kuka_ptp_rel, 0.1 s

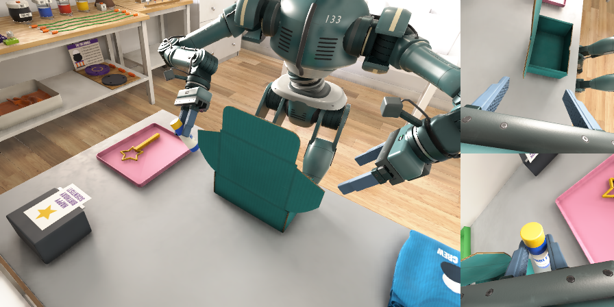R joints 42 50 -50 125 30 -73 89, 513 -183 136, 74 14 -66, -26 -84 -47, 29. L joints 85 46 -68 65 113 -96 -73, 550 255 240, -6 -57 -82, -99 11 0, 91. Torso joints 312. Base. Camera 1028 227 600, -69 -35 -63, -49 87 6

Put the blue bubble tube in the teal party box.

R: PTP_REL {A1 0.66, A2 -2.99, A3 1.16, A4 0.31, A5 2.72, A6 -3.58, A7 4.73}
R: GRIP(25.5)
L: PTP_REL {A1 -0.01, A2 -1.31, A3 -0.14, A4 -1.72, A5 -0.42, A6 0.13, A7 -0.60}
L: GRIP(86.6)
